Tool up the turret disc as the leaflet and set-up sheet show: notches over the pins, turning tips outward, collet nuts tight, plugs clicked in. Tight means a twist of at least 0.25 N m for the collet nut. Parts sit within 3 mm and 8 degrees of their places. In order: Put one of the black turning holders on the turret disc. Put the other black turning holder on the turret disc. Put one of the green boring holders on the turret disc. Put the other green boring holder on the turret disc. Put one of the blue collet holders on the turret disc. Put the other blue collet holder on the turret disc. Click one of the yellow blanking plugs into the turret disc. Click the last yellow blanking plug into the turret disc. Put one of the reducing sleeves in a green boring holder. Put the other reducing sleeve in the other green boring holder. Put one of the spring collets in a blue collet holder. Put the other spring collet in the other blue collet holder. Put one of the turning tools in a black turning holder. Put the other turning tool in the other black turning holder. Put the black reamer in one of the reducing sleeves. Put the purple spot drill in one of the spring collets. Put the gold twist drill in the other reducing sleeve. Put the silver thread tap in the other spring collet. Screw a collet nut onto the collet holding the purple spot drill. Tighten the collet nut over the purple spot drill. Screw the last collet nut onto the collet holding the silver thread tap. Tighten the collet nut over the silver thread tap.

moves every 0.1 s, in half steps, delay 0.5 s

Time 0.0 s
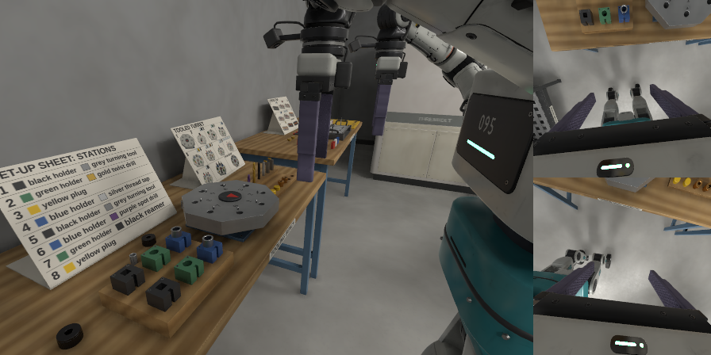C520 R576531431500600500535500594128e642491456 L522535363500600500535500594128e508478290

hold
B500500497
B500500488
B500500477
R502500501 B500500465
B500500455
R502500501 L502500501 B500500445
B500500437
R502500501 L501500503 B500500431
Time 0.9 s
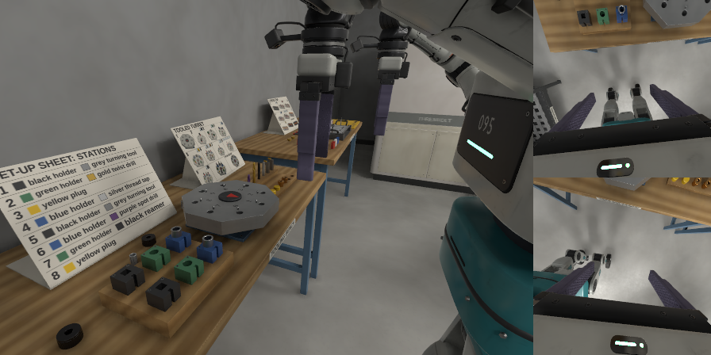C520 R580531432500600500538500592128e646491455 L523535366500600500538500592128e507478294

B500500427
B500500425
B500500423
B500500424
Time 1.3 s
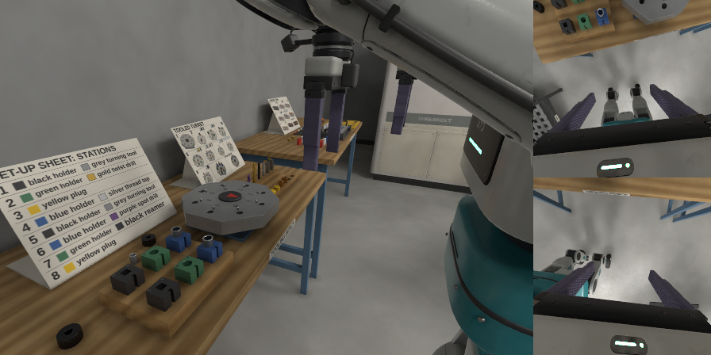C520 R598531435500600500553500585128e667491447 L531535379500600500553500585128e503478310

B500500427
B500500431
B500500437
B500500445
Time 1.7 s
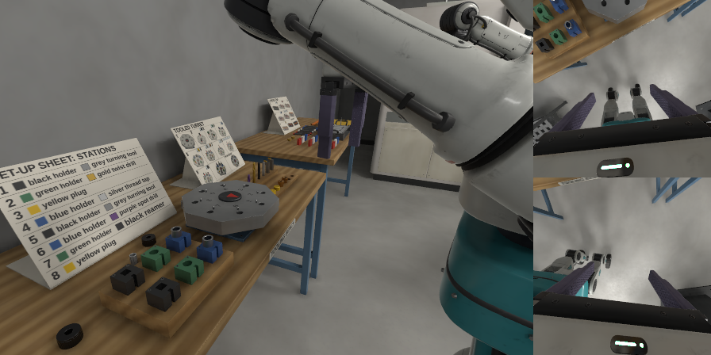C520 R623531435500600500571500570128e693491430 L545535396500600500571500571128e503478335

B500500454
B500500465
L498500499 B500500476
R497500501 B500500487
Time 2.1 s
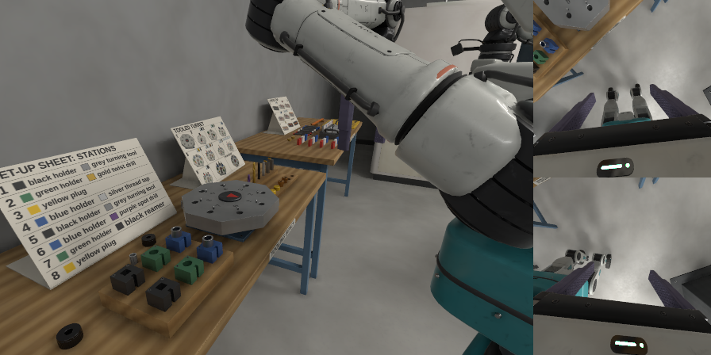C520 R646531429500600500584500554128e713492409 L561535407500600500584500554128e507478357

L498500499
L498500499
hold
hold
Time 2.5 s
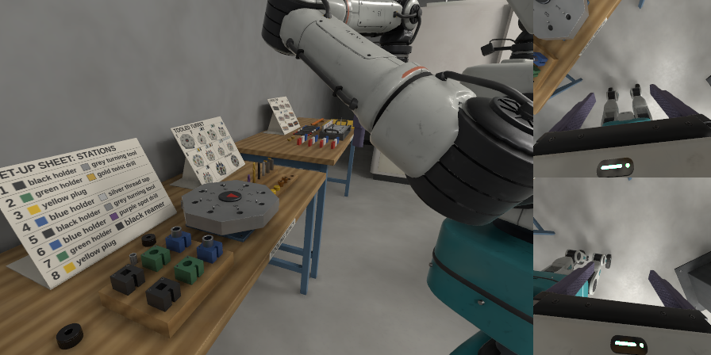C520 R657531424500600500590500544128e722491397 L571535412500600500590500544128e511478368

hold
B502500500
B509500500
B520500500
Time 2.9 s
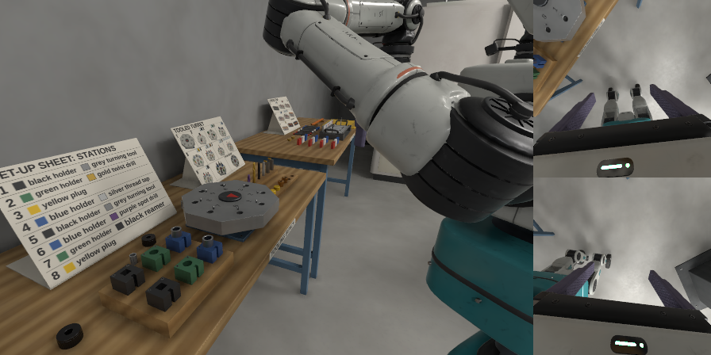C520 R658531423500600500590500543128e722491396 L571535412500600500590500543128e511478368

B530500500
B539500500
B547500500
B554500500
B560500501
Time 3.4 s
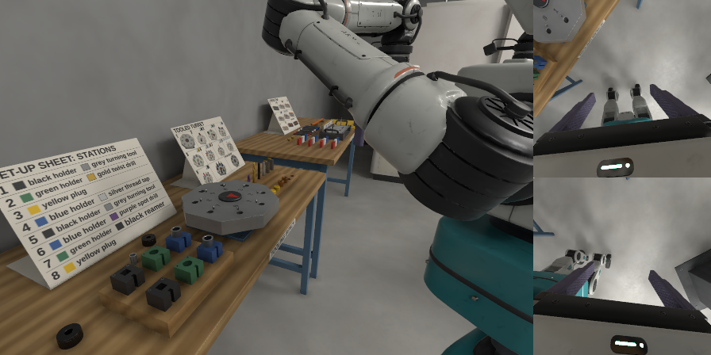C520 R656531427500600500590500543128e720491400 L570535415500600500590500543128e509478372

B564500501
B566500500
B566500500
B566500500
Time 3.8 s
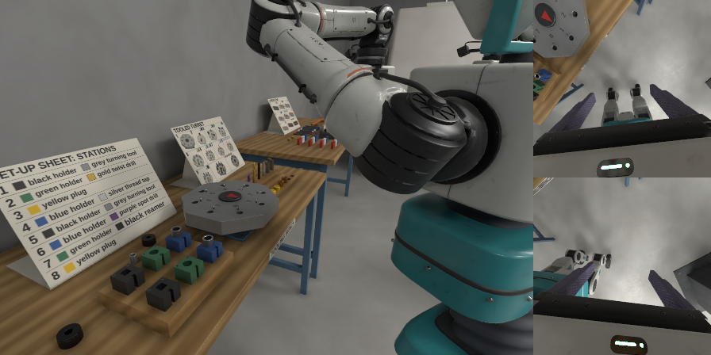C520 R647531445500600500590500543128e712491418 L561535433500600500590500543128e501478390

B564500501
B560500501
B555500500
B549500500
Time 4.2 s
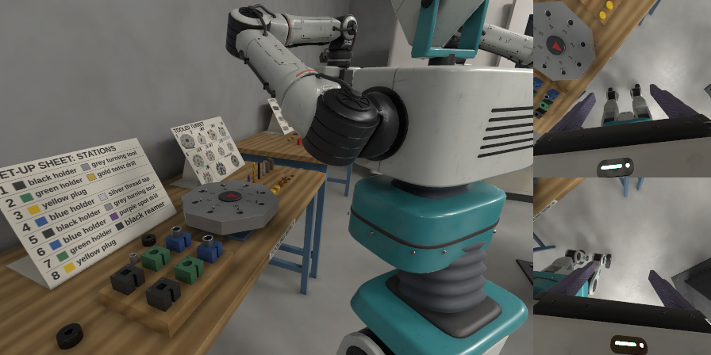C520 R635531471500600500590500544128e699491444 L548535460500600500590500544128e488478416

B541500500
B531500500
B522500500
B512500500
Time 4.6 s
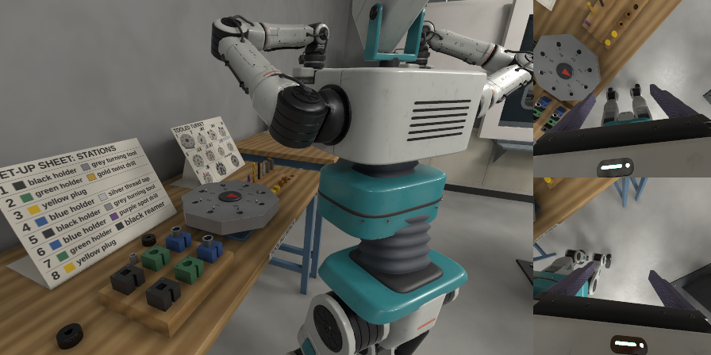C520 R623531496500600499590500544128e687491468 L536535484500600500590500544128e476478440

B504500503
B500500511
B499500523
R497500501 B500500535
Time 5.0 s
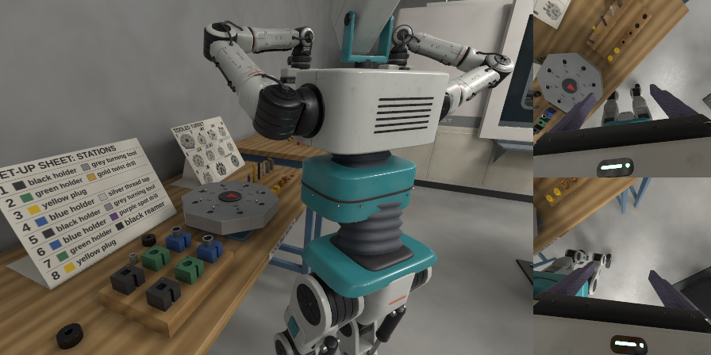C520 R617531508500600499590500544128e682491480 L530535496500600500590500544128e471478451

L497500501 B500500547
B501500557
L498500499 B501500565
R497500501 L498500499 B500500570
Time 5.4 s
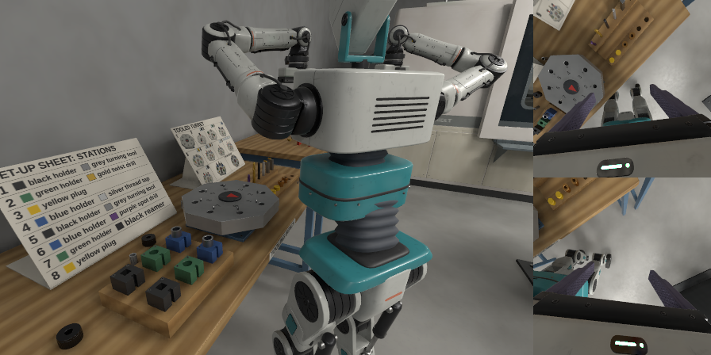C520 R613531511500600500588500547128e678491486 L527535496500600500588500547128e468478450

B500500574
B500500575
B500500574
B500500571
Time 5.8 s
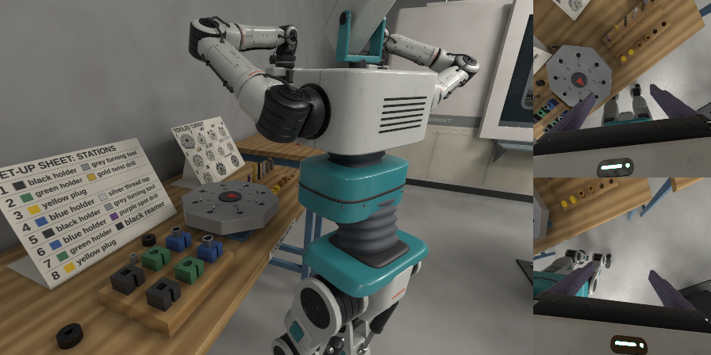C520 R598531517500600500581500559128e668491499 L515535490500600500581500559128e464478439

B500500565
B500500558
B500500549
R502500501 B500500538
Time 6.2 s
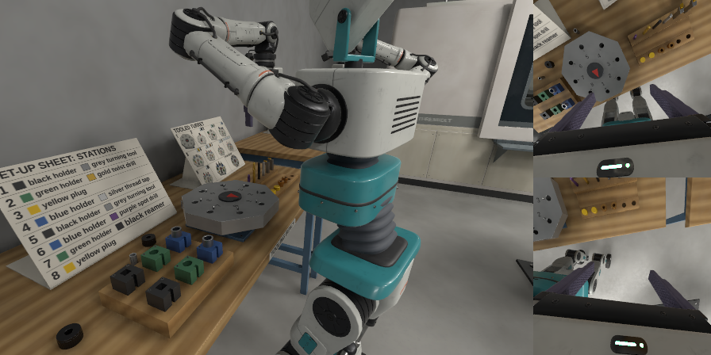C520 R570531522500600499563500577128e640490524 L497535475500600500563500577128e460478409

B500500525
L502500501 B500500513
R504500500
L501500503
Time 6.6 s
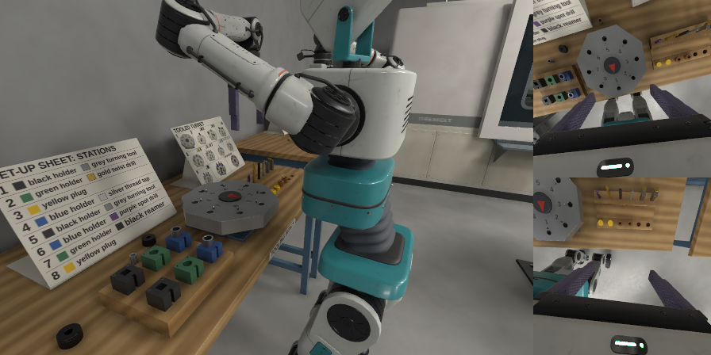C520 R550531521501600500548500587128e618490535 L486535461500600500548500588128e462478390

R500500500
hold
hold
hold
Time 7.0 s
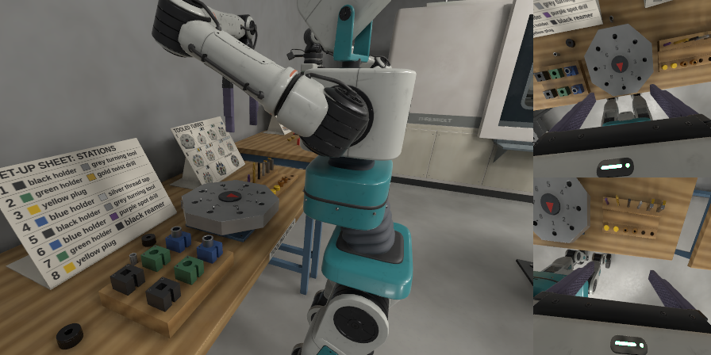C520 R545531520500600500544500590128e612491538 L484535457500600500544500590128e464478385

hold
hold
R499500502500502500500
R500502504499504502500
R499504506496506503500e506510501
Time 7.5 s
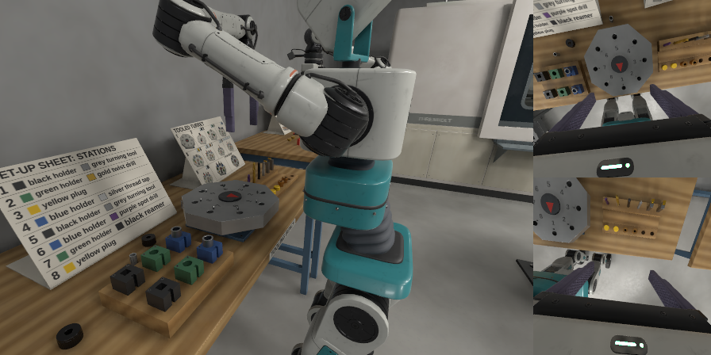C520 R545531520500600500544500590128e613491538 L484535457500600500544500590128e464478386

R500506509496510503500
R499508511496512505500e507514499
R497510512496514505500e513518500
R496512514493516506500e512518499
R494514513493518506500e510526502
R493516514493518506500e506532505
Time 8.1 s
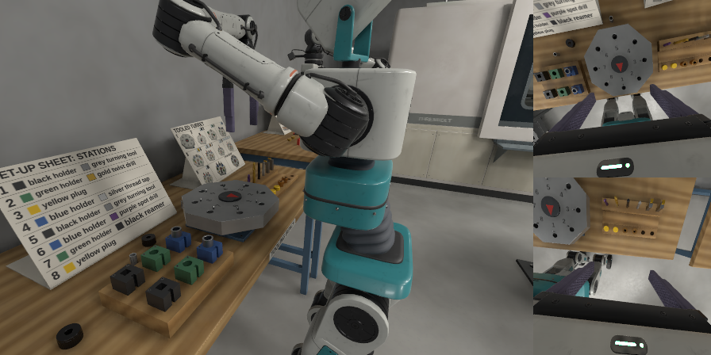C520 R545531521499600498548502588128e614493538 L484535457500600500544500590128e464478386

R490520515491518505500e506532505
R487522514491518505500e502530505
R484522510489518504500e494532508
R480524510489518504500e493534510
